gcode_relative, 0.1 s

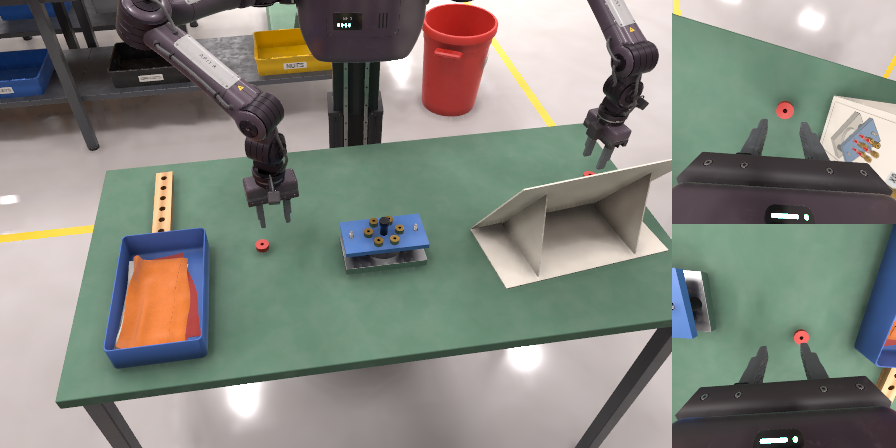R 421 -210 966, 0 0 -100, 26 -97 0, 46. L 206 606 935, 0 0 -100, 96 28 0, 46. Base. Camera 1329 -88 1872, -70 1 -72, 3 100 -1

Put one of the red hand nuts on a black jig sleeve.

T1 G91 G1 X-0.7 Y-7.0 Z-6.4 A0.0 B0.1 C3.8 S46.3
